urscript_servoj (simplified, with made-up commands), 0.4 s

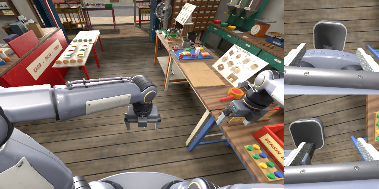R joints 20 -5 0 102 -19 76 -17, 321 -399 1150, 0 0 -100, 0 -100 0, 110. L joints -39 19 10 105 -17 73 57, 306 -3 1137, 0 0 -100, 0 -100 0, 110. Torso joints 577. Base. Head 0 45. Camera 50 -1 1594, 71 0 -71, 0 -100 0
right: servoj([0.3573, -0.0849, -0.0082, 1.7808, -0.3362, 1.3307, -0.3036])
right: rq_move(0)
left: servoj([-0.6825, 0.3238, 0.1801, 1.8379, -0.2945, 1.2704, 0.9904])
left: rq_move(0)
set_torso([0.577])
set_base([0.000, 0.000, 0.0000])
set_head([0.0003, 0.7849])

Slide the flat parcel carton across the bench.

right: servoj([0.3569, -0.0833, -0.0075, 1.7798, -0.3367, 1.3312, -0.3023])
left: servoj([-0.6815, 0.3243, 0.1797, 1.8373, -0.2945, 1.2703, 0.9891])
set_base([0.122, 0.029, -0.1461])
